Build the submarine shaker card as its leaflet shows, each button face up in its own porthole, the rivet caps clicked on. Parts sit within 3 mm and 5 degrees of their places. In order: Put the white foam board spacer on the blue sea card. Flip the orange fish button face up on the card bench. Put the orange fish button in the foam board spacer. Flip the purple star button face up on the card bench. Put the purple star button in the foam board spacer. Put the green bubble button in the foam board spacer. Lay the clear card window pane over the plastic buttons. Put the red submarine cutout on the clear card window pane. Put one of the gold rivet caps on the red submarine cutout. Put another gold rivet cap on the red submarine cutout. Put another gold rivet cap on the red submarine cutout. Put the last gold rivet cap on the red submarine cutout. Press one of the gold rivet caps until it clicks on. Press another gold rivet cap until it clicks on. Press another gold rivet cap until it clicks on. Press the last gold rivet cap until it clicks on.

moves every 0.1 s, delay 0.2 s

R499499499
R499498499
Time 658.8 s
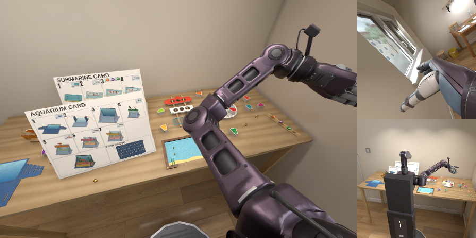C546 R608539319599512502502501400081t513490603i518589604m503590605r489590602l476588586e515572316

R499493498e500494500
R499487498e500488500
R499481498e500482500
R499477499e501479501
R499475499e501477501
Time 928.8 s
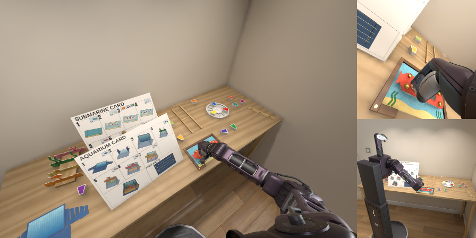C546 R530668346498600503463497593000t518537568i515540605m505537563r492533556l481532550e583608274

hold
hold
Rt499500507i499507502m500500503
Rt498493524i500523504m499504518
Rt496473535i501534502m499523536l501500500
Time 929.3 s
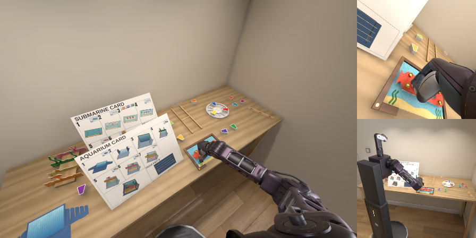C546 R530668346500600500463500593000t518537568i515540605m505537563r492533556l481532550e582608276

Rt496458528i505538498m500544537
Rt497461512i503525497m501544522
Rt499475500i502518496m501532506
Ri503508498m501515500
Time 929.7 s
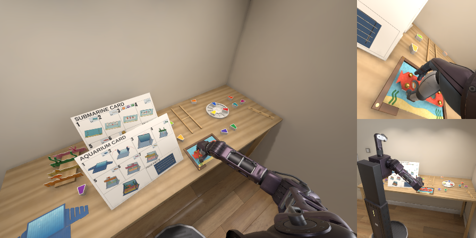C546 R530668346500600500463500593053t514506605i517577607m504567604r492533556l482533550e582608276

Rt500496499
Rt500506501i502496501m500495500
Rt500504501m500495500
R499501500t500507501i500494501m500495500
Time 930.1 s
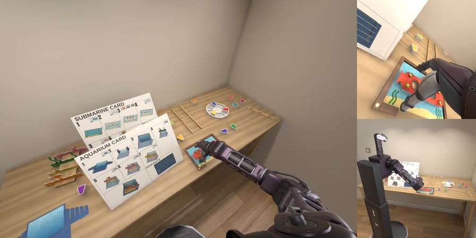C546 R530668346500600500463500593081t513490603i520588605m505589605r492533556l482532550e582608276

Rt499505500i500496500m500495500
Ri500496500m500495500
Rt500504500m500495500
Rt500504500i500497500m500495500
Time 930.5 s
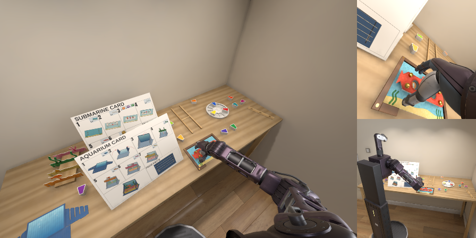C546 R530668346500600500463500593070t513498605i520581606m505581605r492533556l482532550e582608276

Rt500505500i500497500m500495500
Rt500504500i500497500m500495500
Rt500504500i500497500m500495500
Rt500504500i500497500m500495500
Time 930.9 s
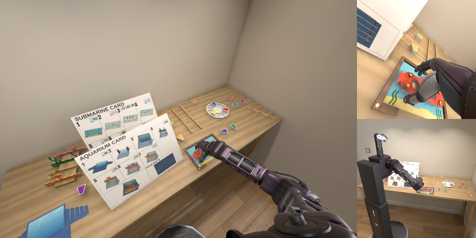C546 R530668346500600500463500593060t513503605i520577606m505575605r492533556l482532550e582608276

Rt500504500i500497500m500495500
Rt500504500i500497500m500495500
Rt500504500i500497500m500495500
Rt500504500i500497500m500495500
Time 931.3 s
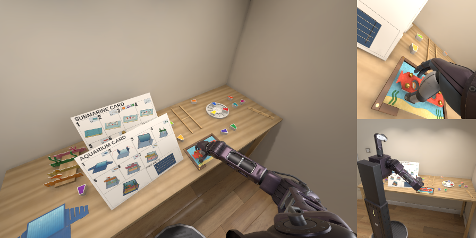C546 R530668346500600500463500593051t513508605i520574606m505569605r492533556l482532550e582608276

Rt500504500i500497500m500495500
Rt500504500i500496500m500495500
Rt500504500i500496500m500495500
Rt500504500i500496500m500495500
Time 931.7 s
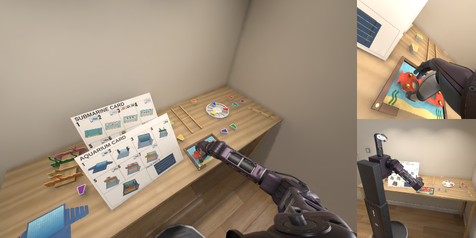C546 R530668346500600500463500593041t513512605i520570606m505563605r492533556l482532550e582608276

Rt500504500i500495500m500495500
Rt500504500i500495500m500495500
Rt500504500i500494500m500495500
Rt500505500i500494500m500495500
